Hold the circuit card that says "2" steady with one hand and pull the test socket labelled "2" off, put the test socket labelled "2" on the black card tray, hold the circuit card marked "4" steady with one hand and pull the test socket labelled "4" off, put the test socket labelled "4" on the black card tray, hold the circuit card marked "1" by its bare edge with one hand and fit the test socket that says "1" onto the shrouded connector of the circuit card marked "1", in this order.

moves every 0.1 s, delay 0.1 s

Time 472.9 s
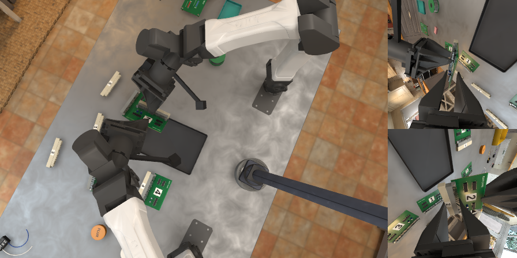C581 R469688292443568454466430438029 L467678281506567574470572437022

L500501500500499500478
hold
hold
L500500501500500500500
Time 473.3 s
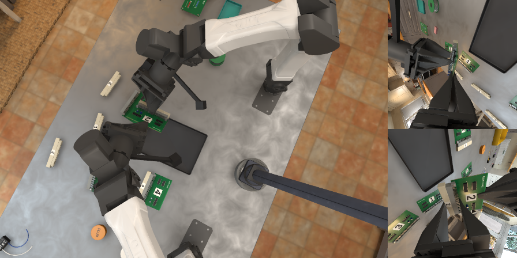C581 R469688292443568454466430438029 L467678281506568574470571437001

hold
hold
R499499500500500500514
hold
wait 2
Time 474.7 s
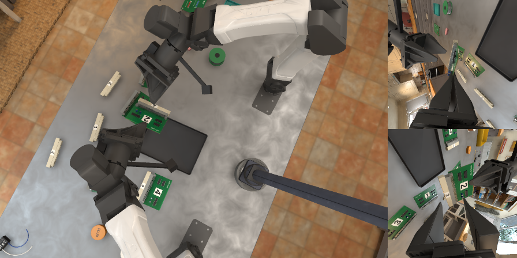C581 R472679298439555443473418450050 L465677281512551585480585452001

R500483505483498509500 L497494500518500491500
R500481505483498509500 L498494500518501491500
R501481504484499508505 L498494500518501491500
R500480504485499507500 L498495500518501490500
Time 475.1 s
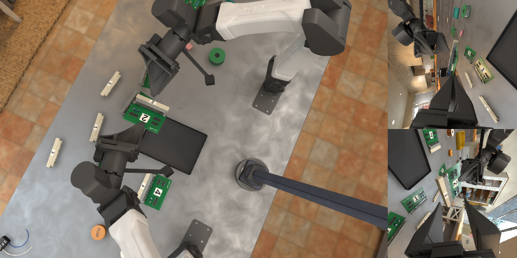C581 R471672300435531431485405471055 L464676281517526595492596475001

R500480502489498505500 L498495499518501490500
R499479500495498502500 L499495499517501491500
R498483499500499500500 L500496498514501493500
R499489500
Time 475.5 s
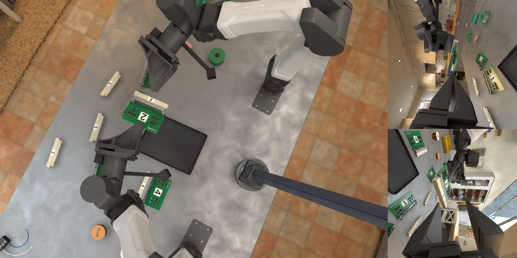C581 R471666301435523427489403479055 L463674281519506598502600494001

hold
L500499499501500500500
hold
hold
R499505498495499501495 L501499500
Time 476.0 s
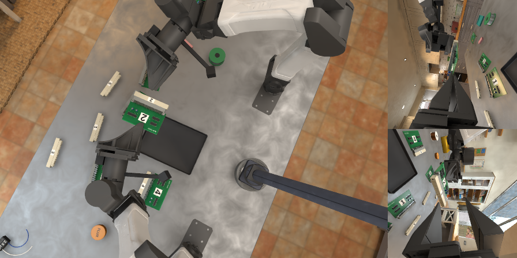C581 R471664301435523427489403479055 L463674281519501598505600498001

R500512497489499501485
R501520494483498502500
R502523491481497503492
R502518488485497502500
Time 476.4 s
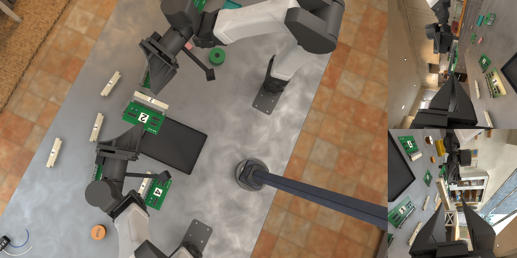C581 R470669299436511424491401494032 L463674281519501598505600498001

R500511486491498501500
R499505489496498501500
hold
hold
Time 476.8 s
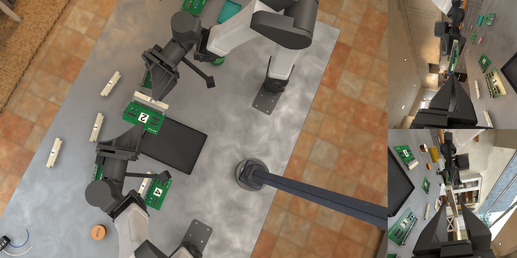C581 R470673295438501422492400505032 L463674281519501598505600498001

hold
R495501501500500500490
R491502503500500500468
R492501503
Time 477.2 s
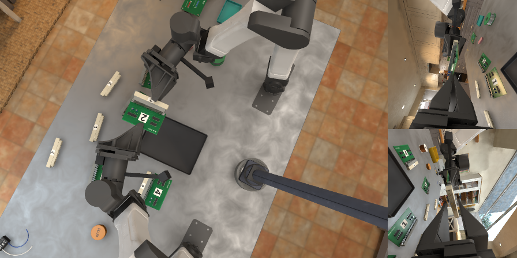C581 R469673296438501422493400505010 L463675281519502598505600498001

hold
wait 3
R497501507500503499500 L498498498501500500500
R495501513500505499500 L494499496501498500500
R495501517500507500500 L493499494501498500500
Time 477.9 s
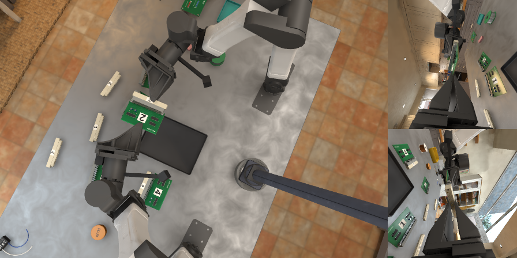C581 R468673296438501422492400505010 L462675281517502598505600497001

R495501521500508500500 L491500493501497500500
R494502523500509500500 L489500492500497500500
R493501525500509500500 L488499491500496500500
R495500519500507500500 L491499493
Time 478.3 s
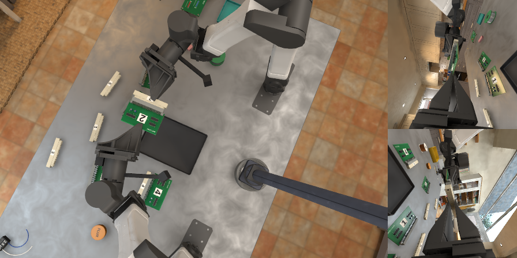C581 R467674301433501425492400505010 L460675279514502599505600498001

R498499512500504500500 L496499495500499500500
hold
hold
hold
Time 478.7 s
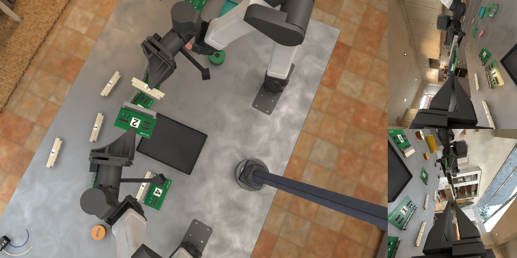C581 R467674305431501428492400506010 L458675277512502599505600497001

R500504496507501497500 L486499499
R503510489515500493500 L473499497
R507518482524498489500 L467500495
R512525475531497485500 L470501494
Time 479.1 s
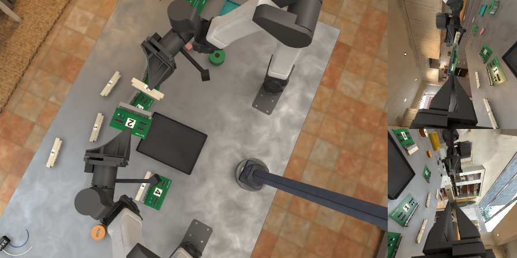C581 R467676303431513429487401494010 L452675277512502599505600497001

R516529474536496483500 L480501495
R518530475538495482500
R519530476539494482500
R519528477539495482500 L500499500
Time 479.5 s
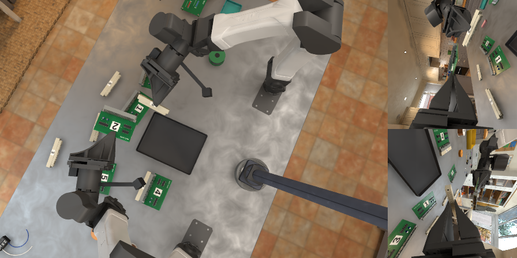C581 R473687293442558442469419450010 L445675275512502599505600497001

R518526476539496482500
R518525476539496482500
R518524476538496482500
R517522478536496483500
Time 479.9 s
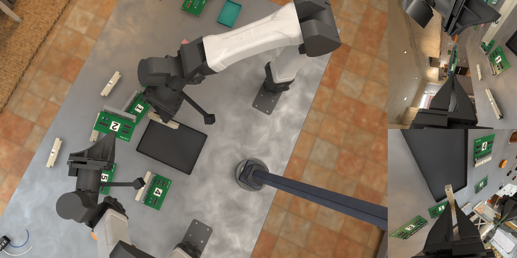C581 R480697285462590478460462417010 L445675275512502599505600497001

R513518483529497487500
R509513488522497490500
R505508493512499494500
hold
